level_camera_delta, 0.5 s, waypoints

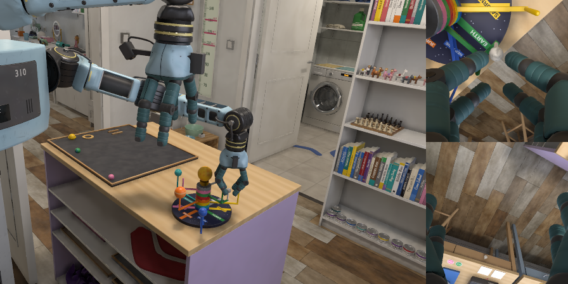R -58 182 554, 0 100 0, 30 0 96, 112, tips 19 -66 131, 19 66 131, -19 66 131, -19 -66 131. L 97 499 939, 0 100 0, 100 0 3, 15, tips 18 15 131, 19 -16 131, -19 -14 131, -19 14 131. Base. Camera 1400, 3 35 94, 100 -9 0

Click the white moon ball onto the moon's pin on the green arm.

R500500500500500500500 L500496500500501500485t500491500i500510500m500508500r500492500 B500500500
